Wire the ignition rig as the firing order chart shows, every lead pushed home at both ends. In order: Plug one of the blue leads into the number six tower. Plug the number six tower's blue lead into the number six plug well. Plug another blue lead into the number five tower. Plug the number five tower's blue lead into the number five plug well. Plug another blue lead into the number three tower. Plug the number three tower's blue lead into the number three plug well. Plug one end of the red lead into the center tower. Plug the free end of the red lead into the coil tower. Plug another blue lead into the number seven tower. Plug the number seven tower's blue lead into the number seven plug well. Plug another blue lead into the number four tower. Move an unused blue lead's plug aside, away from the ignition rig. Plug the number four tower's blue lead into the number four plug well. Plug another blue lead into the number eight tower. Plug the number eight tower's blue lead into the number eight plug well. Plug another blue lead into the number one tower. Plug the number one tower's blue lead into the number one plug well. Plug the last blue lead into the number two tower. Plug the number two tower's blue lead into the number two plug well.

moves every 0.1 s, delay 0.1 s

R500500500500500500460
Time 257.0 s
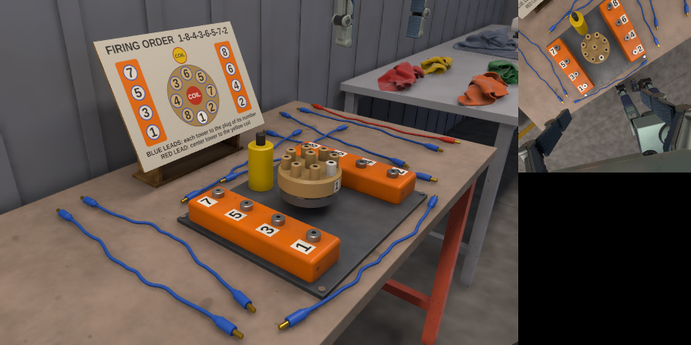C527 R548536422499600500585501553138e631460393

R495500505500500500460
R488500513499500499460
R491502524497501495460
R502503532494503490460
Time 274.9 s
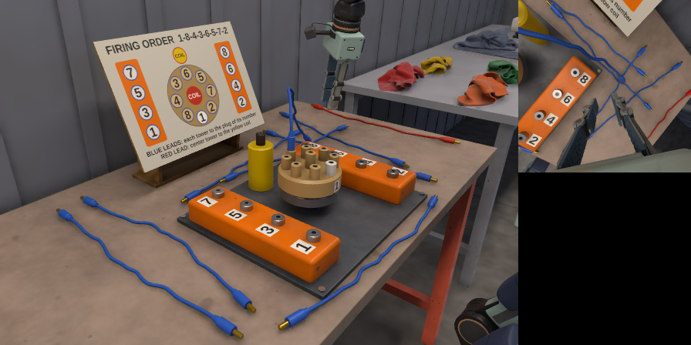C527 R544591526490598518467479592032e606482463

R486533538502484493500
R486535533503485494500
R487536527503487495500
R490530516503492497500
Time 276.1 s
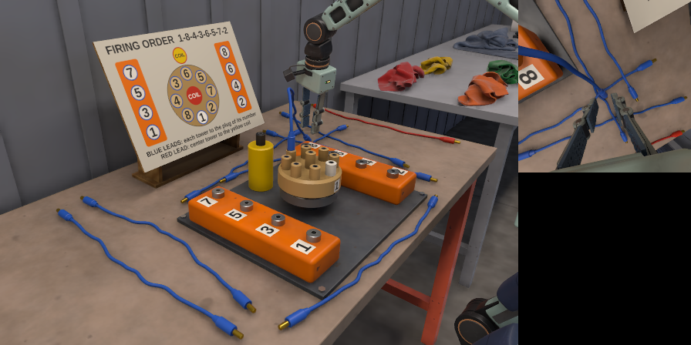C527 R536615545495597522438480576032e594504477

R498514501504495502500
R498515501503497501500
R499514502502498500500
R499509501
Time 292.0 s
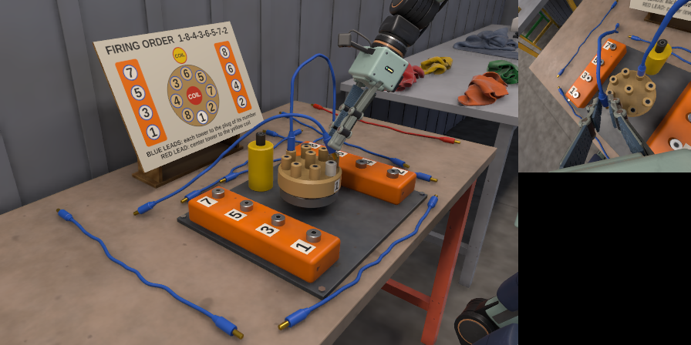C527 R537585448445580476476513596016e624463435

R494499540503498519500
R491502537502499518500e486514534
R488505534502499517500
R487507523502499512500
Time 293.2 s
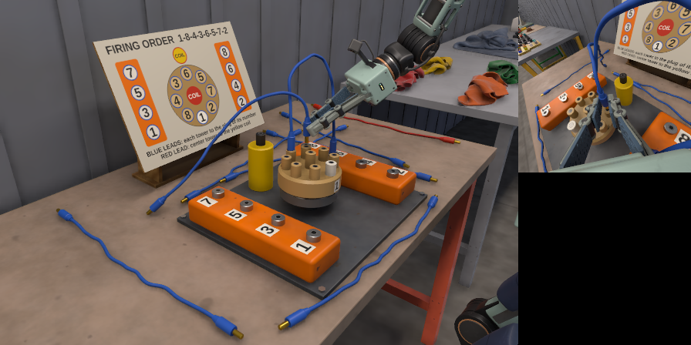C527 R530588470421557476471499596016e616472455

R500506500
R500506500
R500506500
R501506500
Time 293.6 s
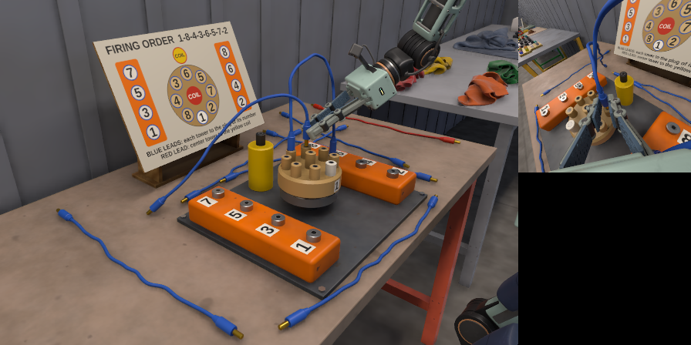C527 R530590470420555476471500596016e614474457

hold
R500502500
hold
hold
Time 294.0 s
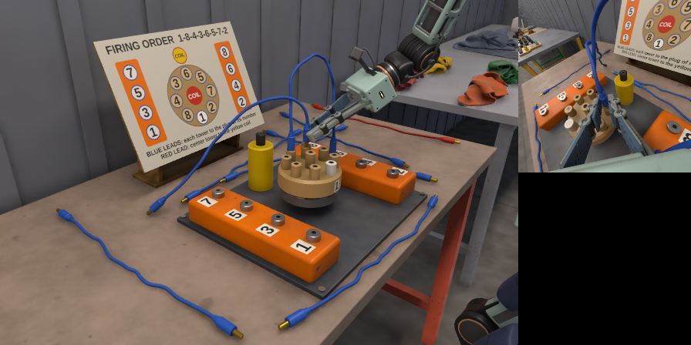C527 R530591470420555476471499596016e614475458

R500506500
R500511499500500499500
R500514499500500498500
R501513499
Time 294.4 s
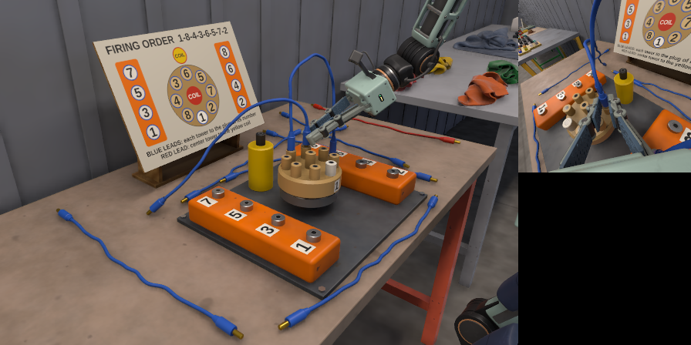C527 R530593470420555476471499596016e613476460

R500517499501500496500
R501517498
R501517498
R501516499
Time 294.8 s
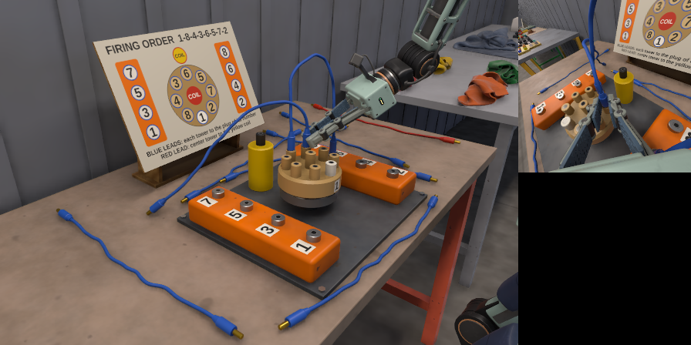C527 R530594470419554477471498596016e612477461

R500511499
R500505499500500496500
R500500499500500498500
R500496499
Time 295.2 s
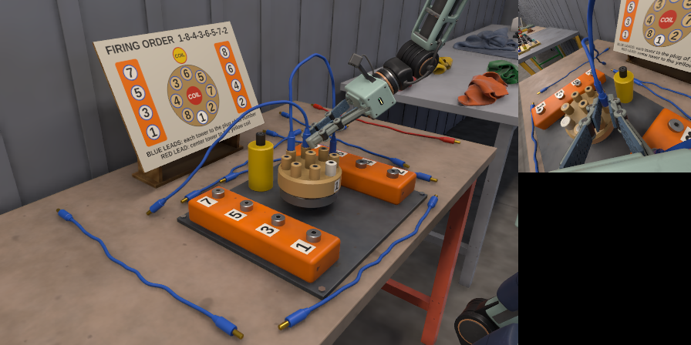C527 R530595470420555476471499596016e612477461

R500495499499500500500
hold
hold
R501495499500499501510
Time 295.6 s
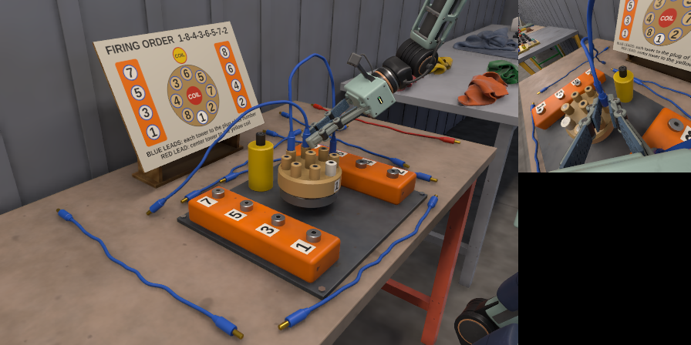C527 R530595470421556476471500596016e612476460

hold
hold
R500502501
R501500501
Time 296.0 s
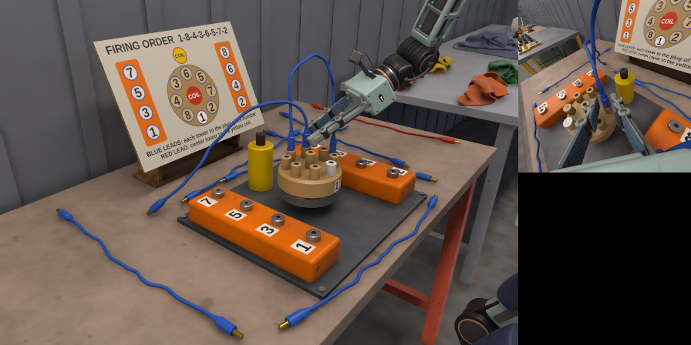C527 R530593469420555476470499596026e613476459

R509493503500501499500
R518486504500503497500
R520477503500506492500
R517472500500508487506
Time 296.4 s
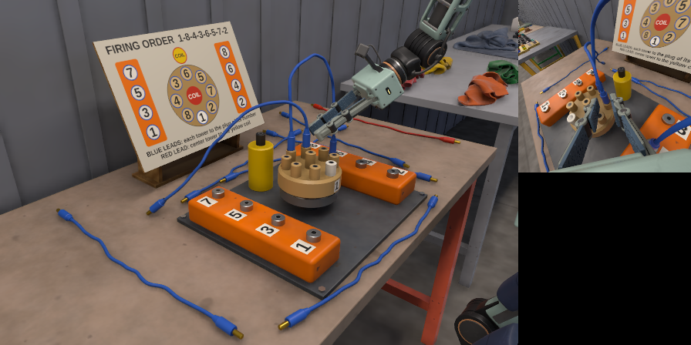C527 R536587471422560479475501597026e619469452

R511471497500510485500
R506474495499511485500
R501476495498511485500
R499477495497511485500
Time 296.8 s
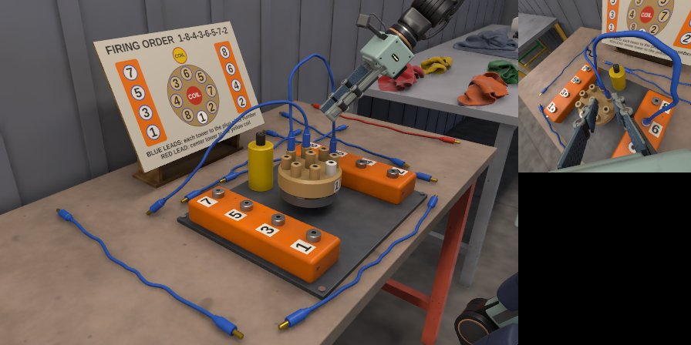C527 R539575469435576490491506599032e629461432

R497478494496512486500
R496479494495513487500
R494481492494514488500
R492483492494515489500
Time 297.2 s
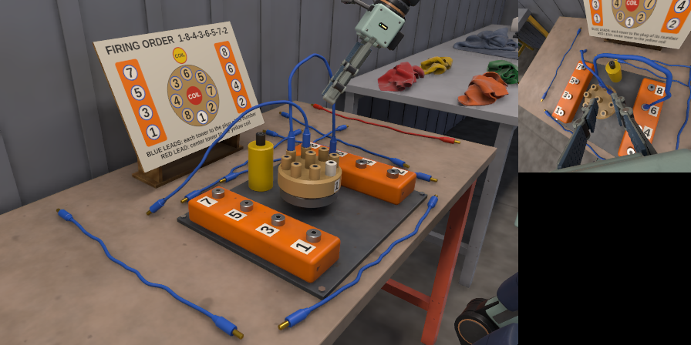C527 R538567466448585495509511599032e633460426

R490485490494516491500
R489487489494517494500
R487490488494518496500
R485491487495518497500
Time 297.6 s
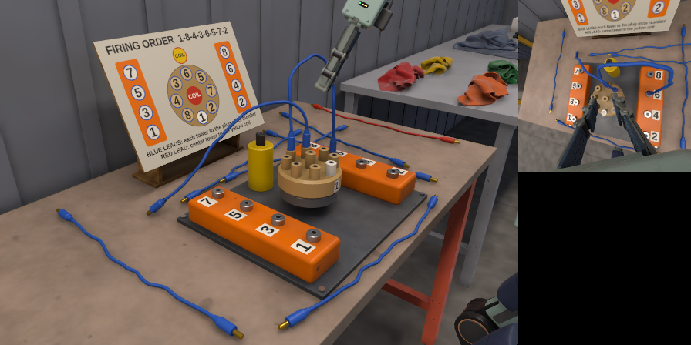C527 R532560461458591499537518591032e632460424

R483493486496518499500
R482494486497518501500
R482496486498519502500
R481497485499519502500
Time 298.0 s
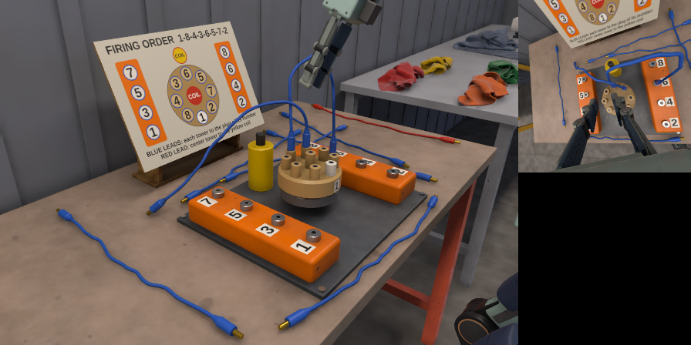C527 R526557456459591505557522579032e630460423

R480498485500519503500
R479500485501519503500
R478500485502518504500
R478501485502518504500
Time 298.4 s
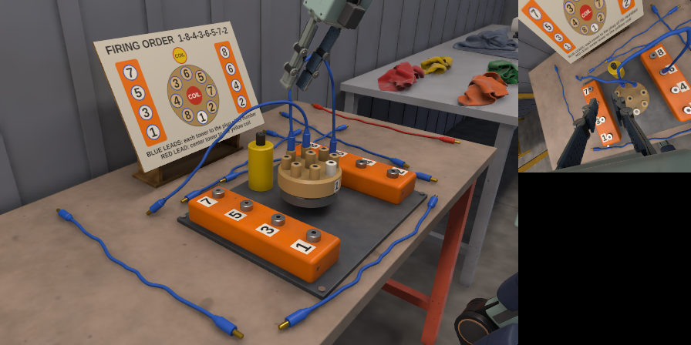C527 R516557448458589519578524558032e625461421

R478502485503519504500
R477503485504519504500
R476505485504518504500
R476506487503518503500
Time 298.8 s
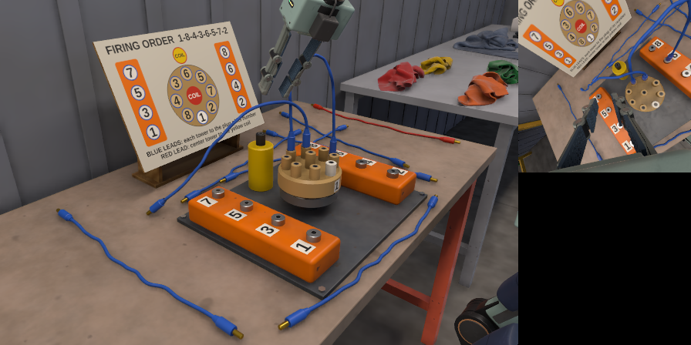C527 R506558441461586534589526536032e614464418

R475507488502519503500
R474509488502519503500
R473511488501518503500
R471513489500518504500
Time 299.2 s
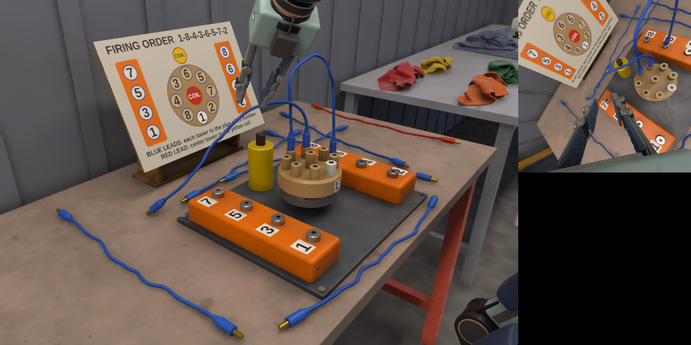C527 R496561436468584545595528514032e602469413

R471516492499518504500
R470519492499518504500
R470522495498517505500
R469524496496516507500
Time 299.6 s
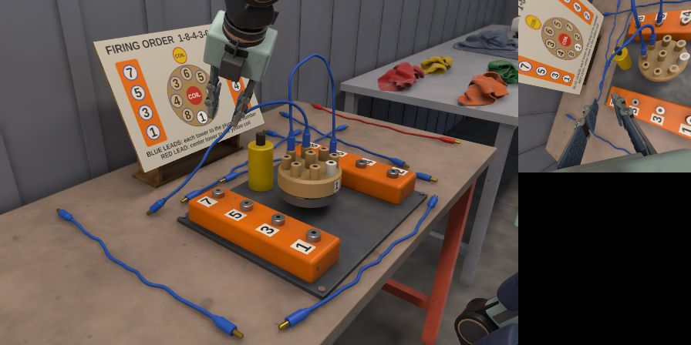C527 R483569432478583551593533487032e584482407

R469527499495516508500
R469530501494515509500
R470533503494513511500
R471533505493512512500
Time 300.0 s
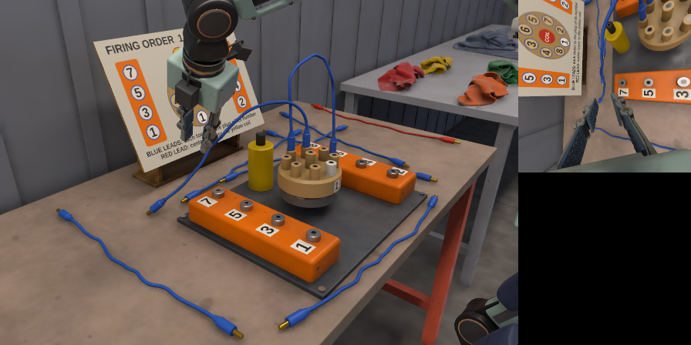C527 R469583432480585548581542460032e568502406

R472535506493512513500
R472536507494513513500
R473537508495512513500
R473539510496512513500
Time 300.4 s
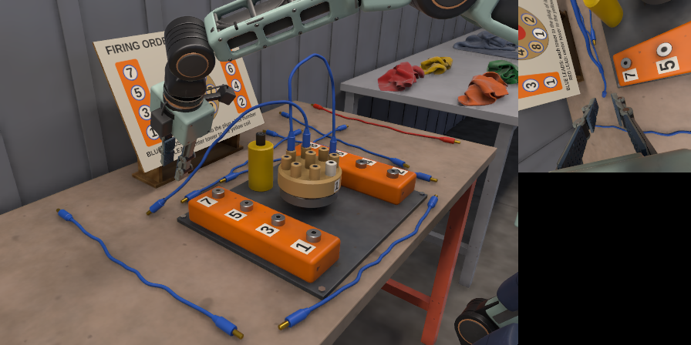C527 R458597434474586545565550443032e562513407

R476539512497511513500
R479538513497510511500
R486529512498506507500
R493519511500503504500
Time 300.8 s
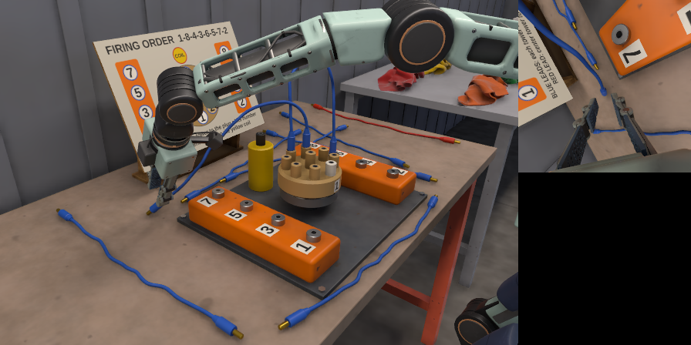C527 R448615440468583545546555430032e555534410

R498508506
hold
hold
hold
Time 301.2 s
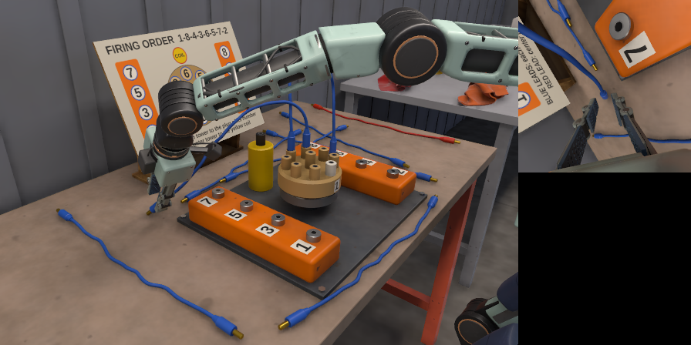C527 R447617442467582546544556430032e555536410

R498505502500499501500
R496510505501499501500
R496514508502499500500
R496513507
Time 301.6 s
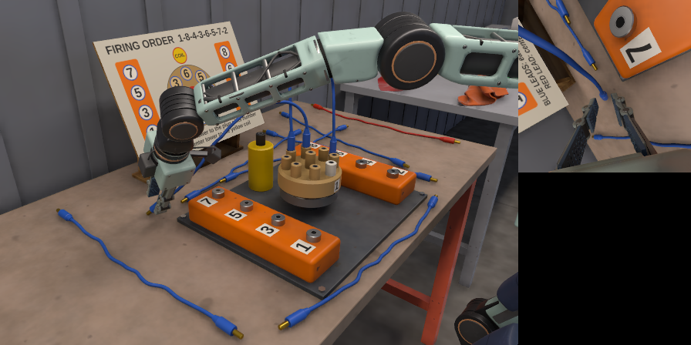C527 R446620443466582547545558432032e554539411

R496511506
R496508505
R498505504
hold
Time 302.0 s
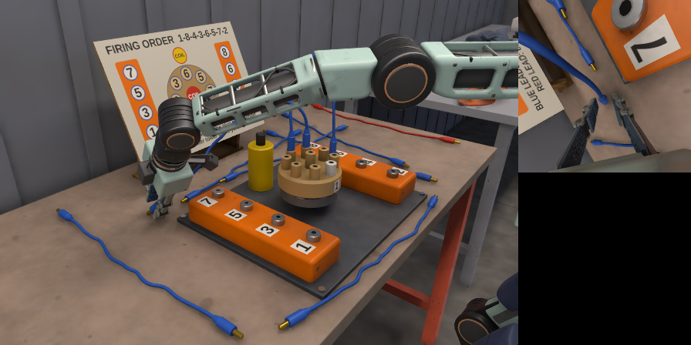C527 R445624446466582547545558432032e554545412

hold
R500500499500500500468
hold
hold
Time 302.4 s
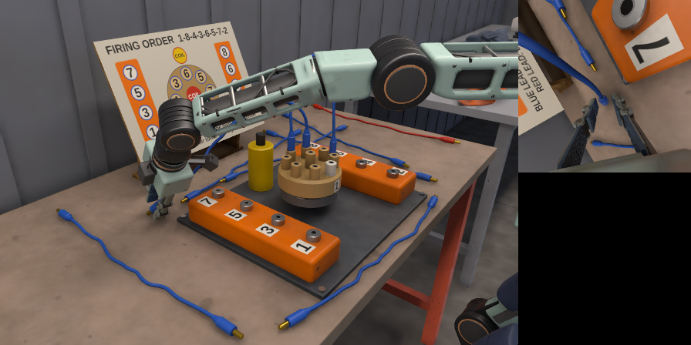C527 R445624446466581547545558432030e554546413

hold
hold
hold
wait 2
R502488498500499499500
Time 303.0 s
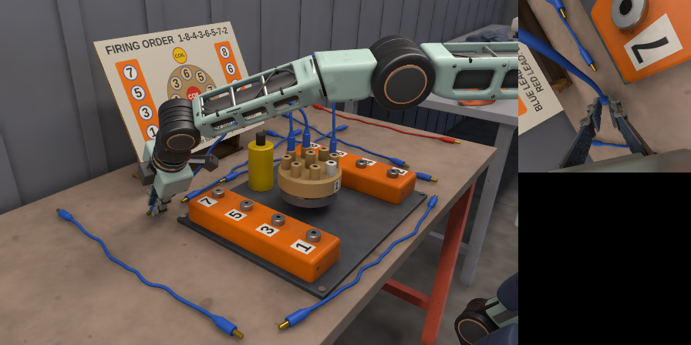C527 R445624446466582547545558432016e554546413

R505476495500498498500
R514467488501495493500
R523469483501492488500
R528474479502491485500e509464495
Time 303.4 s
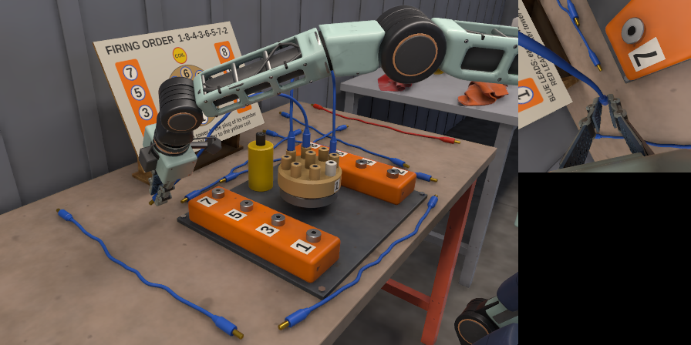C527 R450612441470584546555554437016e556530410

R531480479502491484500
R532486481502491484500
R534487483502490483500
R537488486502490483500
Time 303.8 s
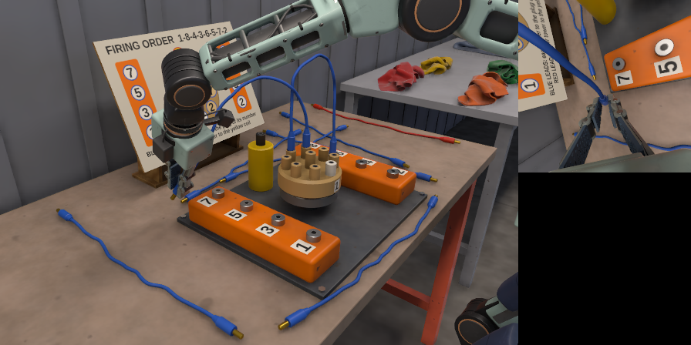C527 R464605433483587545575541448016e560518407

R538490489502491483500
R537491491502491483500
R535490492502491483500
R532489493502491483500
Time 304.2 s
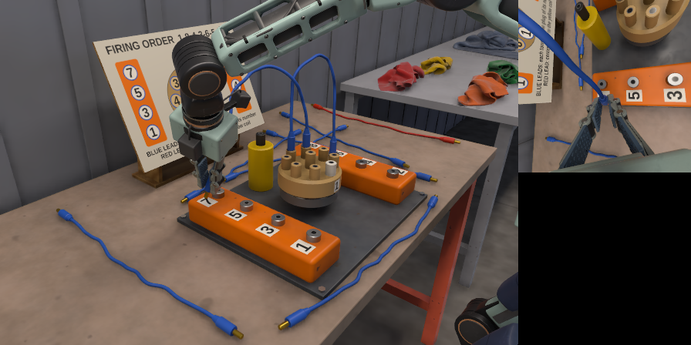C527 R480600429498588547589523462016e564509405

R528490493503491484500
R524495495504491485500
R521500497504492486500
R516509502503495491500
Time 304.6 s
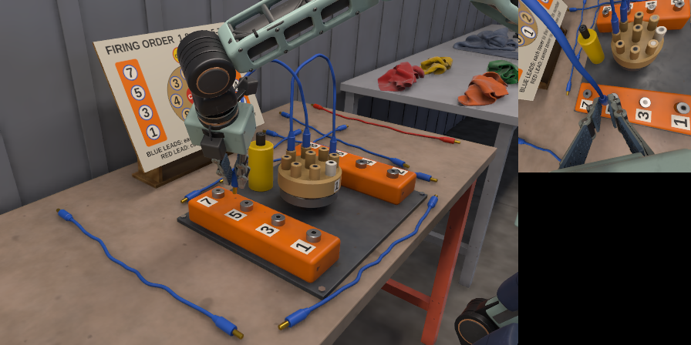C527 R491598426510585552597504475016e565507403

R509513505501497496500
R504509504
R501503502
R499500500500501500500
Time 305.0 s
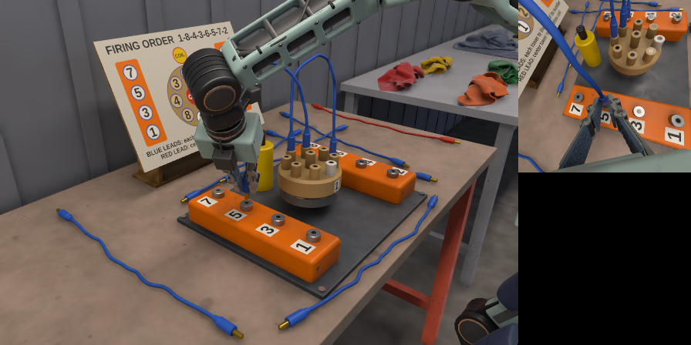C527 R494602428512584553598500478016e565508403

R499500500
hold
hold
R500502500500500499500
R500504500500501498500
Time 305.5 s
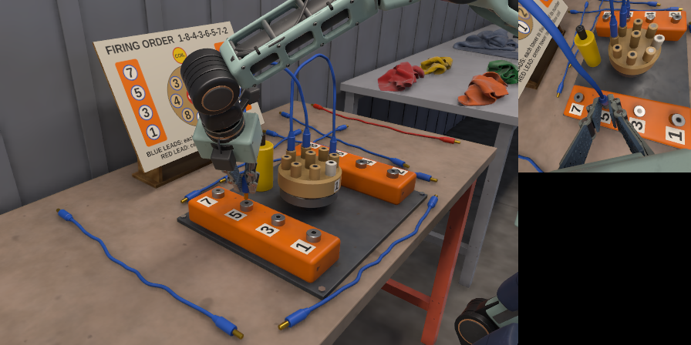C527 R493602428512584553597500477016e564508403

R500506500
R499506500
R499506500
R500506500
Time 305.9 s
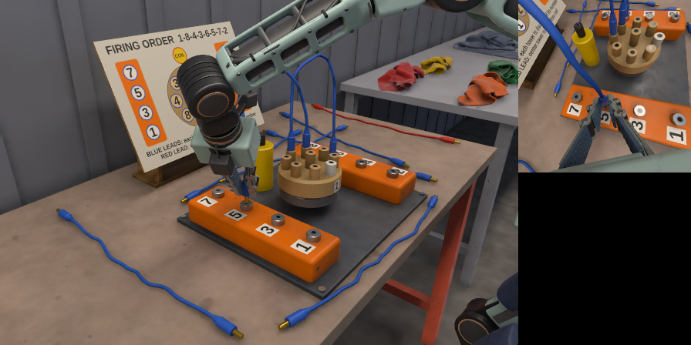C527 R493604428514583553597498477016e563511403

R500505500
hold
hold
R500506500
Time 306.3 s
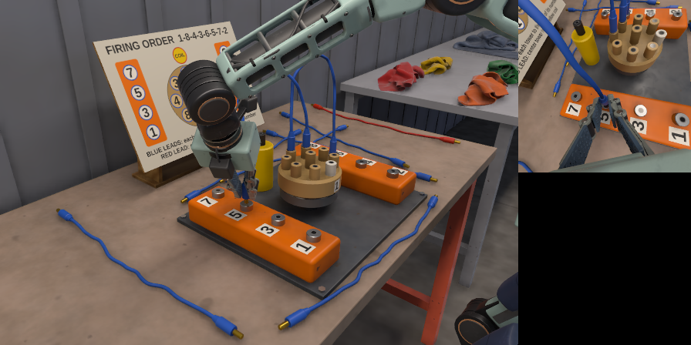C527 R493605428514583554597499477016e563512403

R500511500
R500514500499500500500
R501514501498500500500
R501518501497500500500
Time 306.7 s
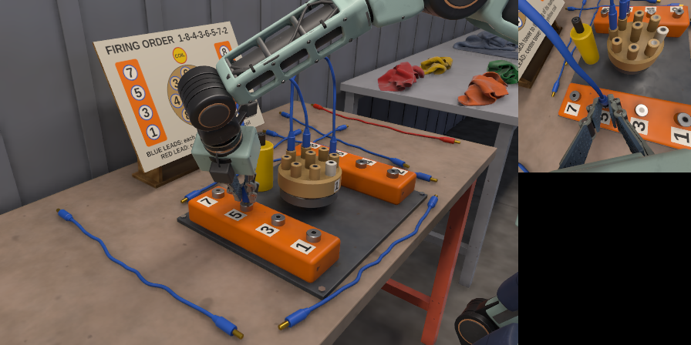C527 R493608428514583553597499477016e562513403

R502519501497500500500
R502518501497500500500
R502517501
R501513500498500499500
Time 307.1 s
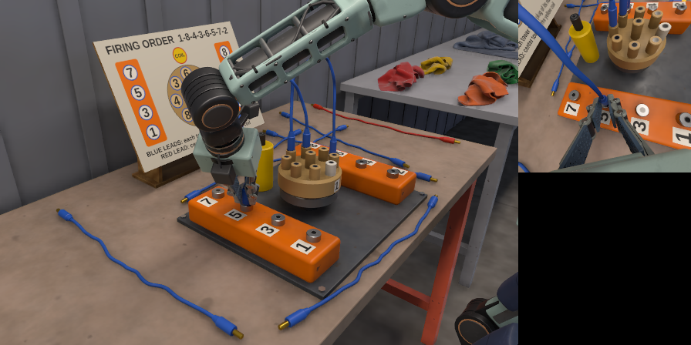C527 R493608428513584553597500477016e562513403

R501508500499500498500
R500502500500500498500
R500498500500500499500
R500497500
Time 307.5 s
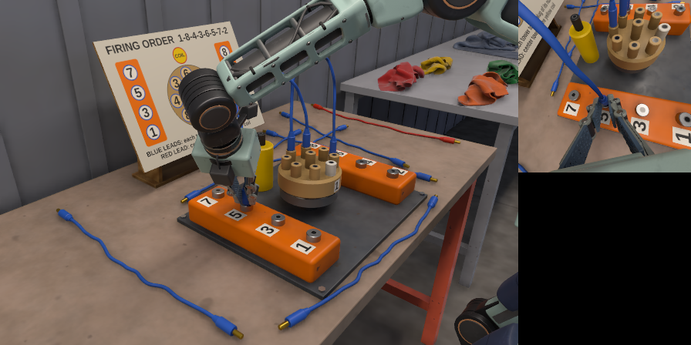C527 R493608428514583553597499476016e562513403

hold
hold
R500497500501500499510
hold
hold
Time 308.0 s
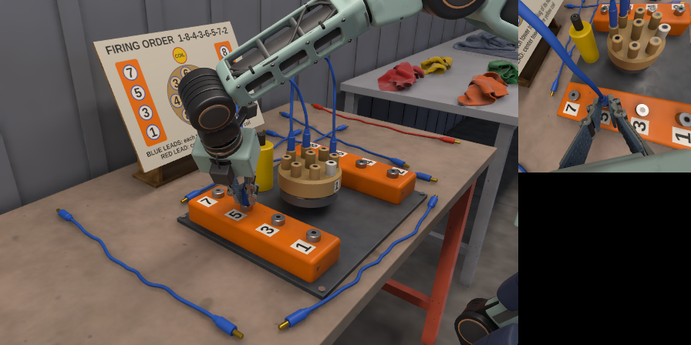C527 R493608428514583554597498477019e562513403

hold
R499497496
R498488490
R498480482498497501500
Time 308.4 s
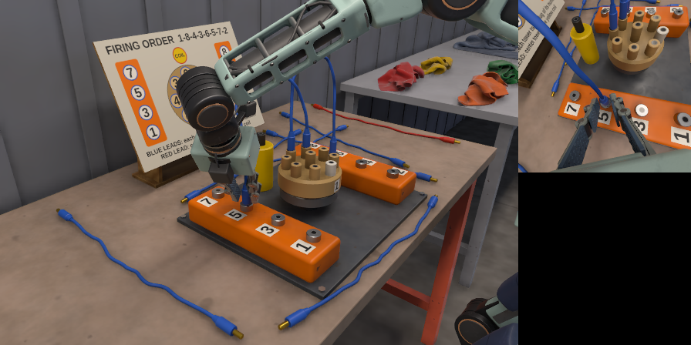C527 R493606427515583554597498476026e562513402

R500473474496494501500
R504475474494490500506e515472501
R508483479492487500500
R511491487491486499500
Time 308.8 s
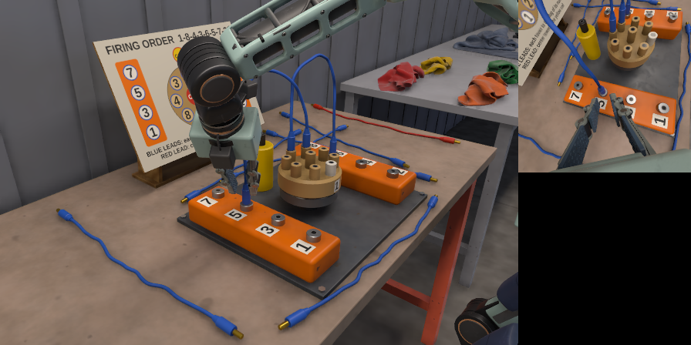C527 R493597418509586550599498485028e567505401

R512494490490486499500
R512496492490486500500
R512495495490486500500
R513495497489486499500
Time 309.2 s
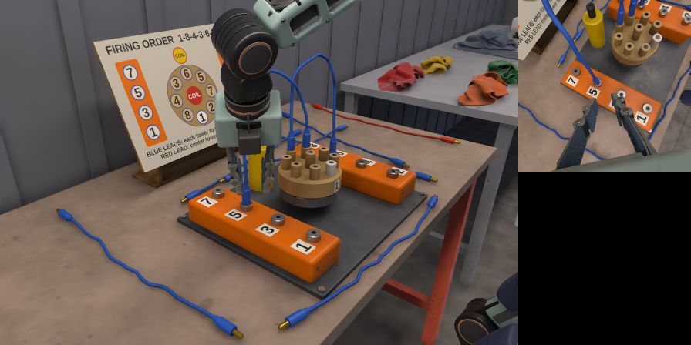C527 R498594413499592539600497507032e575491406

R513496498489487498500
R513495499489487498500
R514494498488487498500
R515493498489488497500
